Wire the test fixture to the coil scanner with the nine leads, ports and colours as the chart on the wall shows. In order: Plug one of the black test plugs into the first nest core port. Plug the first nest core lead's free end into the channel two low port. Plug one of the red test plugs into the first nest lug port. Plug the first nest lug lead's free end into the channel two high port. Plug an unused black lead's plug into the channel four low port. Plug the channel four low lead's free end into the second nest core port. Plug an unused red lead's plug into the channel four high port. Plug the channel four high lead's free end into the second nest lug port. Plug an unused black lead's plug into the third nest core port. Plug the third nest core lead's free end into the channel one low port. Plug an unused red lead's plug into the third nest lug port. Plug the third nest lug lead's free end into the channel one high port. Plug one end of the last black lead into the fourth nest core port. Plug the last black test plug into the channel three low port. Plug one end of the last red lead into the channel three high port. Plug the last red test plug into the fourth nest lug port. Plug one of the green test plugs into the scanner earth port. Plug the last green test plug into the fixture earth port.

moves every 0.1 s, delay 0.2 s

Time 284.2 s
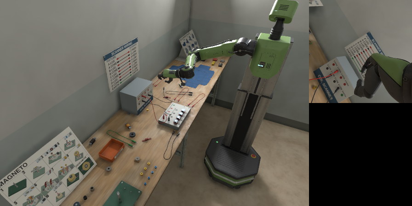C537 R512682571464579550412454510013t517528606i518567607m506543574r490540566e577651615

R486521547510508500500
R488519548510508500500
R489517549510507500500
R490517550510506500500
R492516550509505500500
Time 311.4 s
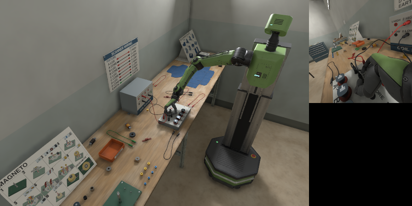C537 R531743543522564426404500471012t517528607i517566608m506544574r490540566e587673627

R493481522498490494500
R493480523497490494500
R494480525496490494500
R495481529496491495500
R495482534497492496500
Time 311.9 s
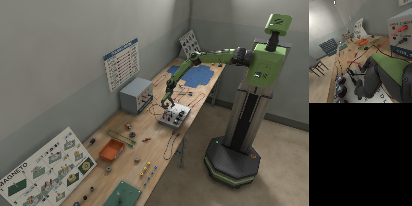C537 R527733555542557429411508454013t517528607i517567608m506544574r490541566e581663626

R496482540497493496500
R495479541498494497500
R492473538499495498500
R487466525500496499500
R482459507501496501500
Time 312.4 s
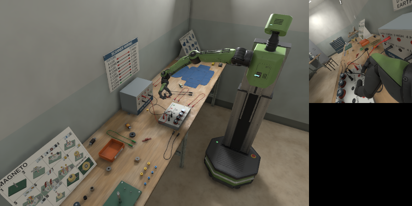C537 R524721576553551432418511444013t517528607i517567608m506544574r490541566e579659625

R478455494503497502500
R477454487504498502500
R477455485504499502500
R478456486504500503500
R480459487503501503500
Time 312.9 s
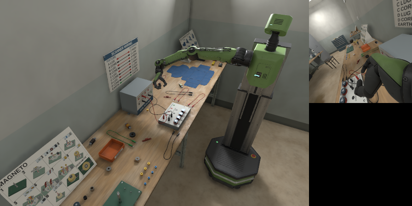C537 R512698575554557438420512441013t517528607i517567608m506544574r490541566e573646617

R484464488503501503500
R488470489502501503500
R491476491501501502500
R494485495501501501500
R497494498
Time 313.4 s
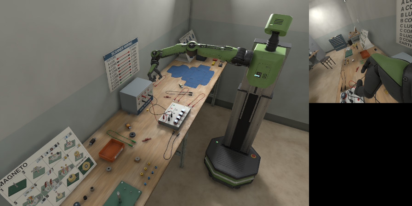C537 R504680569550562440418511443013t517528607i517567608m506544574r490541566e569636611

hold
hold
B500500499
B500500489
B500500472
R501499502 B500500457
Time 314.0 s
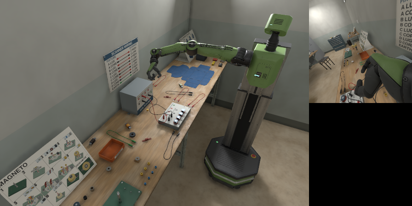C537 R503678570549563440417511445013t517528607i517567608m506544574r490541566e570635612

R501499504 B500500455
B500500465
R500500499 B501500484
R500500495 B509500498
B524500503
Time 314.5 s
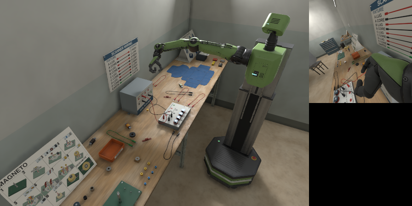C537 R504678596541563433411511456013t517528607i517567608m506544574r490541566e576635627

B539500502
B548500501
B549500501
B542500501
B529500500
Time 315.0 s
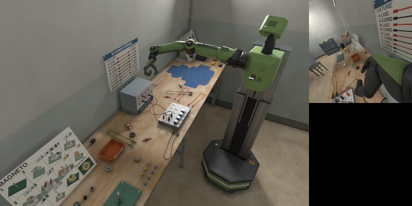C537 R491679577541563434411511455013t517528607i517567608m506544574r490541566e563635611

hold
R503498504 B502500492
B499500480
R501499502 B499500464
R499501501 B500500452
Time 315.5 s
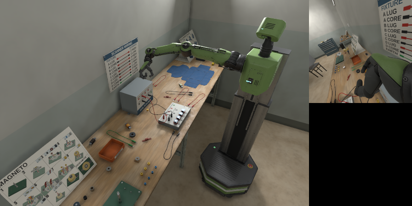C537 R488678576539563433410511457013t517528607i517567608m506544574r490541566e560635607

B500500441
B500500434
R501499502 B500500429
B500500427
B500500428
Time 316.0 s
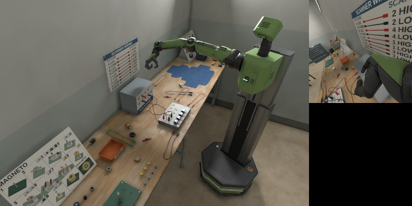C537 R498678619523563426403511479013t517528607i517567608m506544574r490541566e575635632

R500499499 B500500432
B500500440
B500500449
R499500498 B500500461
B500500475
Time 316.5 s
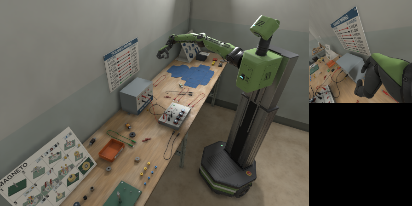C537 R520678660505563422401511503013t517528607i517567608m506544574r490541566e598635654

B500500490
R498500497
hold
R500499499
hold
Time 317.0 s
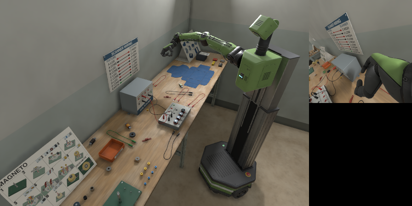C537 R525678666501563422401511507013t517528607i517567608m506544574r490541566e603635658

hold
R500500500
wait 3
R500501500
R500504500e500504500
R500509499e500510500
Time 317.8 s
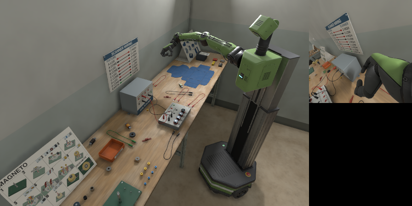C537 R525678666501563422401511507013t517528607i517567608m506544574r490541566e603635658

R500514500e500515500
R500519500e500519500
R500523500e501522500
R500527500e501524501
R500526500e501524501
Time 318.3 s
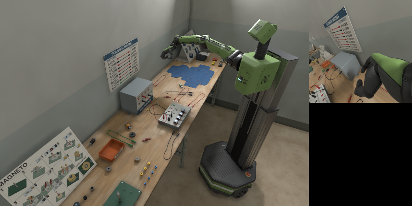C537 R525687666501563422401511507013t517528607i517567608m506544574r490541566e603644658

R500524500e500522500
R499521500e500521500
R499521500e500521500
R499522500e500522500
R500523500e500522500
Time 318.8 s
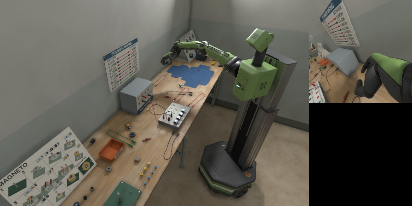C537 R525701666501563422401511507013t517528607i517567608m506544574r490541566e603657658

R500522500e500522500
R500523500e500522500
R500522500e500522500
R500522500e500522500
R499521500e500522500
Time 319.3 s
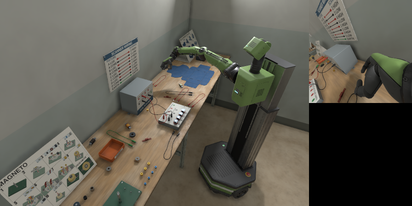C537 R525714666501563422401511507013t517528607i517567608m506544574r490541566e603669658

R499522500e500522500
R500522500e500522500
R500522500e500522500
R500520500e500521500
R500516500e499519499
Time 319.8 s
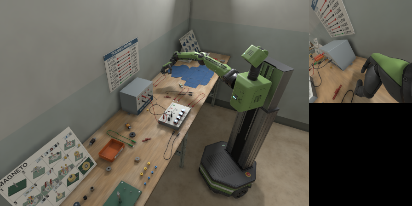C537 R525726666501563422401511507013t517528607i517567608m506544574r490541566e603682658

R500510500e499513499
R500505500e500506500
hold
hold
R495503502503503499500
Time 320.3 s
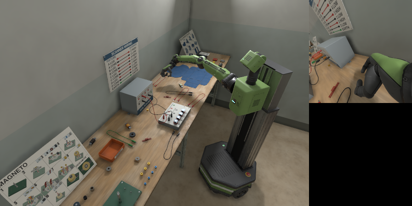C537 R525731666501563422401511507013t517528607i517567608m506544574r490541566e603688658

R488505504506506497500
R483506506508508496500
R479507508510510496500
R476507510511511497500
R475507510512512499500
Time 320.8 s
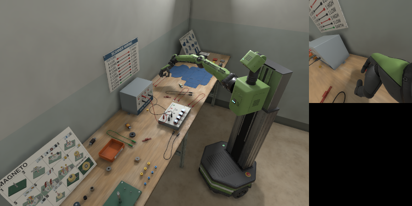C537 R518733669496571430403514520013t517528607i517567608m506544574r490541566e600684656

R475508511512511500500
R477510511511511501500
R483514508509509502500
R489518506507507503500
R493518504505505502500
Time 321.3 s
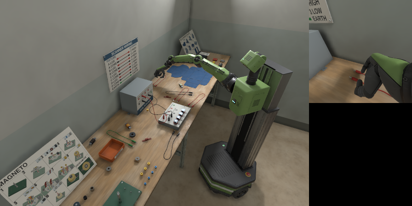C537 R505739675484584448409508541013t517528607i517567608m506544574r490541566e595682652

R497515502504504501500
R498508500502502501500
hold
hold
R500500500
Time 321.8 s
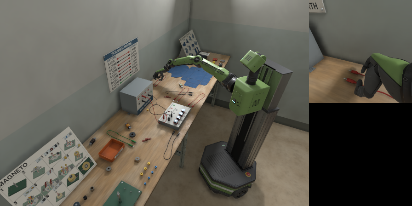C537 R503746676479586453411503546013t517528607i517567608m506544574r490541566e595683652

R500501498
R497507492500501501500
R493513485500502502500
R493517482502502502500
R494518484503502501500
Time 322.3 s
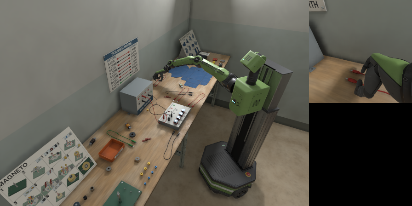C537 R501749673477586454412502548013t517528607i517567608m506544574r490541566e595683652

R499516488502502500500
R502512492
R502507496
hold
R501500500
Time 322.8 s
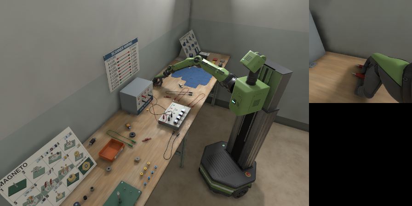C537 R501756667475587457413500550013t517528607i517567608m506544574r490541566e595683652

hold
hold
hold
R500499500
hold
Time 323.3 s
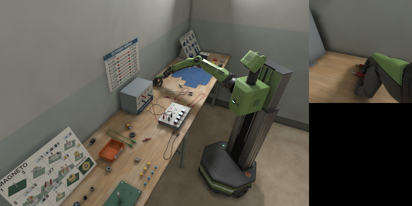C537 R501756667475587457413500550013t517528607i517567608m506544574r490541566e595683652

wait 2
R501501500
R502503499
R502504499
R501504499501500499500
R501504499502501499500
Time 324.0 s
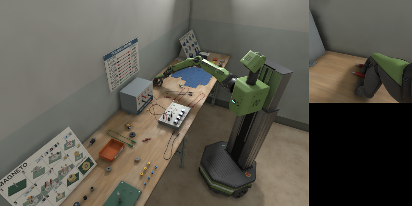C537 R501757667475587457413500550013t517528607i517567608m506544574r490541566e595684653

R500500500500500500500
hold
Rt500499500
hold
R500500499
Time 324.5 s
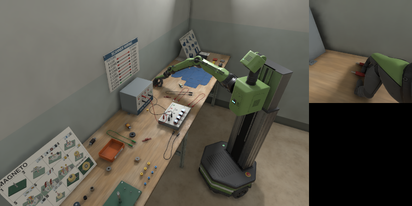C537 R501758667476587457413500550013t517528607i517566608m506544574r490541566e595684652

hold
hold
hold
R499500500501500500500t500502500i500497500
Rt500505500i500495500
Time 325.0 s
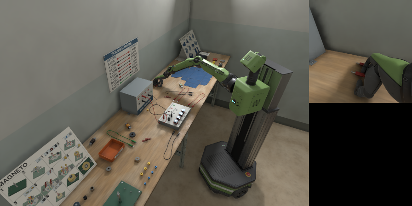C537 R501758667476587457413500550013t517527606i517567608m506544574r490541566e595684652

Ri501495500
Ri501495500
Rt500502500i501495500
Ri500495500
Rt500502500i500495500
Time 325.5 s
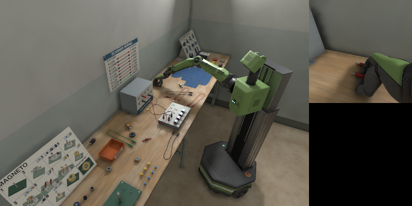C537 R501758667476587458413500550006t518532606i518561608m506544574r490541566e595684652

Rt500503500i501495500
Rt500500499i500499500
Rt500506497i501494496m500500498r500500499
Rt501513492i502487491m500500497r500500497
Rt502514493i503487491m500500497
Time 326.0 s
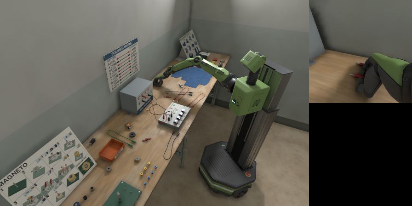C537 R501758667476587458413500550002t518533606i519556609m507544574r490541566e595684652

R501498500t501508496i501492495m500500497r500500497
R500488501499496500500t501507497i500493496m500500497r500500497
R500478502498492501500m500500497
R502474504500488504500m500500497r500500497
R504476506504486506500
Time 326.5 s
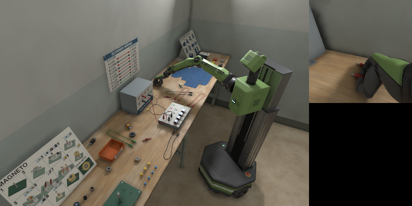C537 R501754668477587456411500546000t518534606i519555607m507544569r490541561e595683652

R505480506507486508500m500500497r500501497
R505486505508486509500
R505490504509487510500m500500497r500501498
R504490505509488511500
R503490505509488511500m500501498r500501499
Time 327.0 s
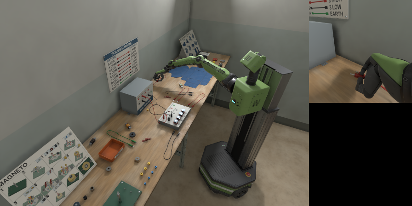C537 R503744671476588459404484521000t518534606i519556608m507544565r490542557e600685656

R503489504509489511500
R502489504509489512500
R501488504510490513500
R500488504510491513500
R501488504510491513500
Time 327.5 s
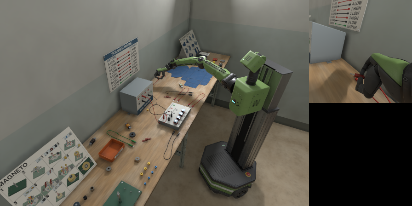C537 R504738674464588469408461496001t518534606i519555608m507545563r490543556e604689659

R500486504509492514500
R499485504509493515500t501508496
R499484504509493515500t501507496r500501499
R499483504509494515500t501508496
R498481504509495516500t501506496
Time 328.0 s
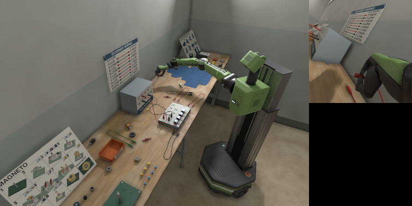C537 R503730677446581477423441474001t518535606i519556608m507545563r490543556e607694660

R498480504508496516500t501507496i502492495
R498478504508497517500
R498475504507498517500t501509495i502490494
R498471504506499517500t500507496i501492495m500500499
R498468504506499518500i501493496
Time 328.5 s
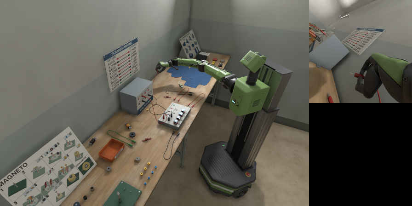C537 R501718679425564484447427458001t519535606i520556608m507545563r490544555e607699660

R498464503505500519500t500506497
R498460503504501518500t500507496i501492495
R498454502503501518500t500506497i500493496
R499450501502502517500i501493496
R499448499501502514500t501507496i502492495
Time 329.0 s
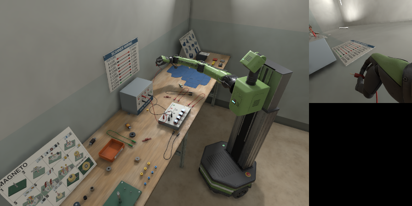C537 R499698682408537489473417450001t518535606i519556607m507545562r490544555e605700659

R499447498500503511500i501493496
R500446497500504509500t500506497i501493496
R501446497500505506500t500507496i501492495
R502446496500506504500t500506497i501493496
R503446495500506503500t501507496i502492495
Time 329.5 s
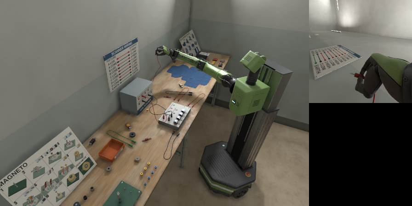C537 R498668681401516495489414450001t518535606i519556608m507545562r490544555e606692660

R505446495500507502500
R508446495500507501500t500506497i501493496
R512447494500506500500t500507496i501492495
R515448493500504500500t500506497i501493496
R519449492499502501500
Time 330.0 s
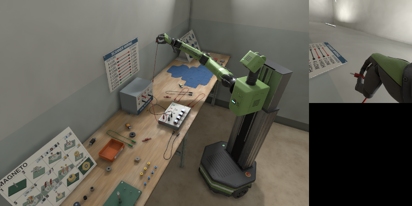C537 R501639679401513507485414452001t519535606i519556608m507545562r490544555e612677661

R522452491497498501500
R525460489495493499500
R525469487493489497500
R522481487492487495500
R519491489492487494500
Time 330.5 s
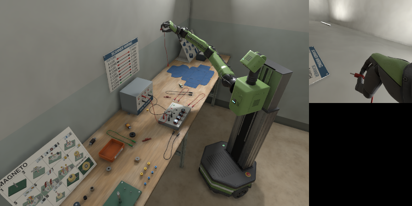C537 R512614674401515501486411456001t519535606i519556608m507545562r490544555e620662660

R515498491493488494500
R512500493494490495500
R509501495495493496500
R507500496497495497500
R504500497
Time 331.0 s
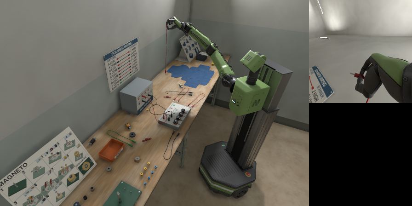C537 R521610668405523478485407465001t519535606i519556608m507545562r490544555e621659659

R502500499499499499500
hold
hold
R500500499
hold
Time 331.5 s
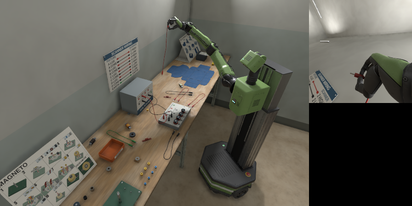C537 R523611668407525473484407467001t519535606i519556608m507545562r490544555e621659659

hold
hold
hold
hold
hold
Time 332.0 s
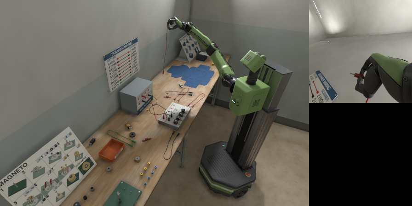C537 R523611668407525474484407467001t519535606i519556608m507545562r490544555e621659659

hold
hold
hold
hold
hold
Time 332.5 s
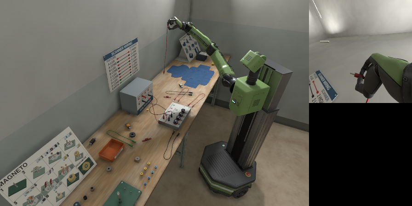C537 R523611668407525474484407467001t519535606i519556608m507545562r490544555e621659659

hold
hold
R500501499e500503500
hold
hold
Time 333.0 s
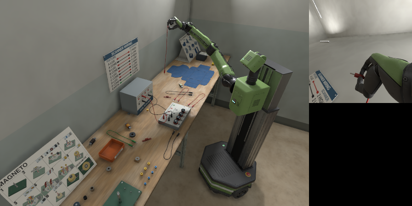C537 R523611668407525474484407467001t519535606i519556608m507545562r490544555e621659659

R501499500
hold
hold
hold
hold
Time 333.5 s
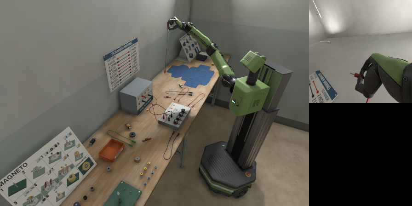C537 R523611668407525474484407467001t519535606i519556608m507545562r490544555e622659659

hold
hold
hold
hold
hold
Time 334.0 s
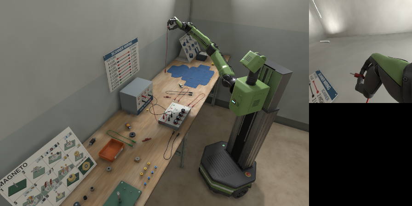C537 R523611668407525474484407467001t519535606i519556608m507545562r490544555e622659659

hold
hold
hold
hold
hold
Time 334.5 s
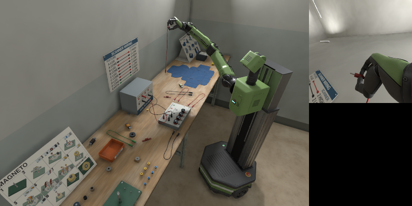C537 R523611668407525474484407467001t519535606i519556608m507545562r490544555e622659659

hold
hold
hold
hold
hold
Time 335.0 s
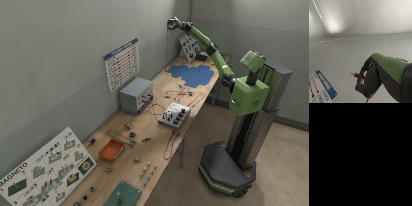C537 R523611668407525474484407467001t519535606i519556608m507545562r490544555e622659659

hold
hold
hold
hold
hold
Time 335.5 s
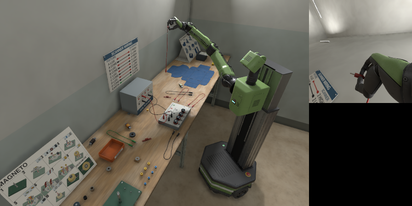C537 R523611668407525474484407467001t519535606i519556608m507545562r490544555e622659659

hold
hold
R502510502505498501500
R503522504509496503500
R504531505512494504500
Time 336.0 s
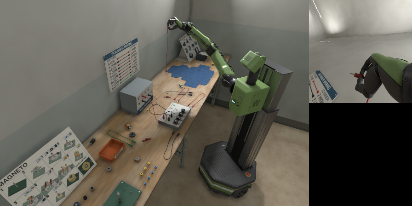C537 R523613668407525473485408464001t519535606i519556608m507545562r490544555e621660659

R504536504514493504500
R503534501514493504500t500508496i502491495
R502529497512494504500t500510494i502489493
R500523496510495503500t501512493i502488492
R499517496507497502500
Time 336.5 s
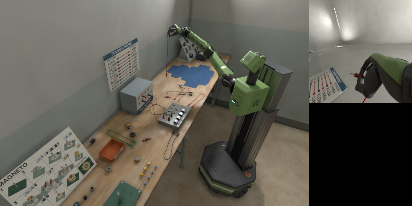C537 R524630669408524468498418443001t518535606i521556608m507545562r490544555e617668660

R499512497505498502500t501509495i502490494
R500510497504498502500t500506497i502493496
R499509496504498502500
R499509496504498501500
R499509495504498501500
